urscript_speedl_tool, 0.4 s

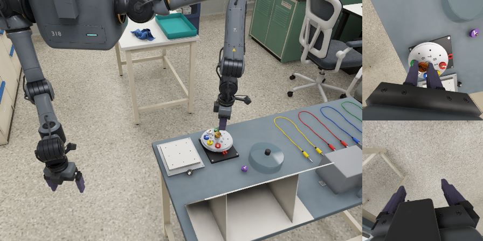R -411 860 597, 0 100 0, -100 0 6, 94. L 188 791 873, 0 100 0, -15 0 -99, 24. Base. Camera 1717, 1 66 75, 100 -1 0

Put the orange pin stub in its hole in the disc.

speedl(in_tool([0.000, 0.000, 0.000, 0.00, 0.00, 0.00]), a=5) # right
rq_move(0) # right
speedl(in_tool([0.025, -0.026, 0.035, 0.00, -0.01, -0.18]), a=5) # left
rq_move(254) # left
set_base([0.000, 0.000, 0.000])
